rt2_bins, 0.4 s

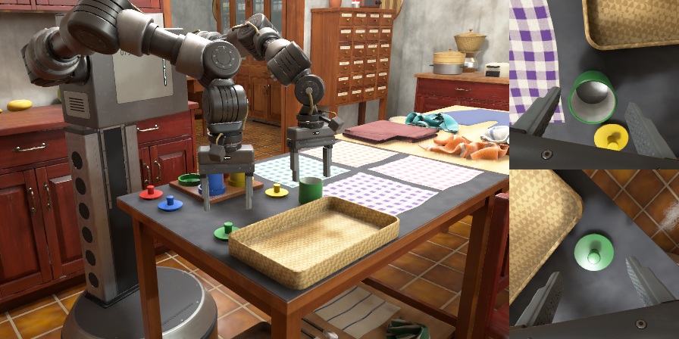R 631 -222 76, 0 0 -100, -74 -67 0, 75. L 680 45 78, 8 -4 -100, -50 -87 0, 78. Base. Camera 1182 -866 418, -57 76 -30, 80 59 -1

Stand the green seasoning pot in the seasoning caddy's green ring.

0 128 128 128 128 128 128 81 128 128 108 128 128 128 74 128 128 128
